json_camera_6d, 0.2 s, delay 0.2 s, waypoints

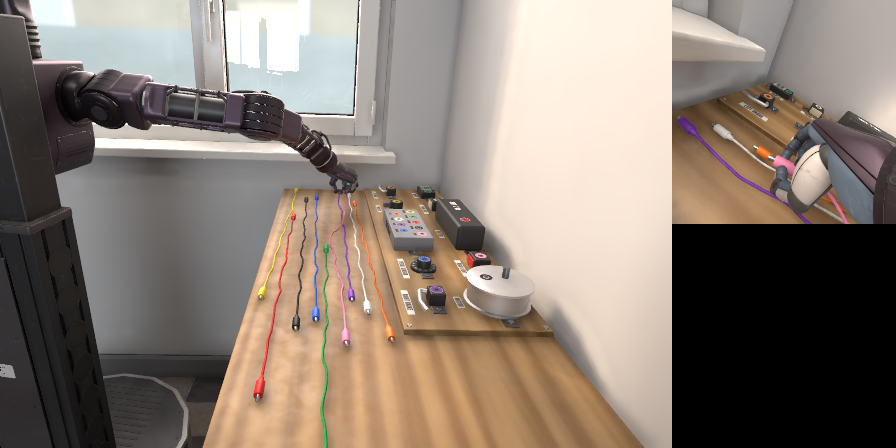R 27 -88 1279, 1 79 61, 99 -9 9, 0, tips 14 29 89, 15 47 93, 5 37 55, -8 33 50, -18 34 45. Base. Camera 420, 3 -93 -36
{"arm": {"position": [0.027, -0.088, 1.279], "rotation": [-0.126, -0.603, 0.788, 0.992, -0.088, 0.091], "gripper": 0.000, "thumb": [0.014, 0.029, 0.089], "index": [0.015, 0.047, 0.093], "middle": [0.005, 0.037, 0.055], "ring": [-0.008, 0.033, 0.050], "little": [-0.018, 0.034, 0.045]}, "base": [0.000, 0.000, 0.000]}

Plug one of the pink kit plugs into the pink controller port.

{"arm": {"position": [0.059, -0.081, 1.216], "rotation": [-0.255, -0.338, 0.906, 0.957, -0.218, 0.188], "gripper": 0.000, "thumb": [0.019, 0.055, 0.070], "index": [0.022, 0.020, 0.067], "middle": [0.005, 0.037, 0.054], "ring": [-0.008, 0.033, 0.049], "little": [-0.018, 0.033, 0.044]}, "base": [0.000, 0.000, 0.000]}
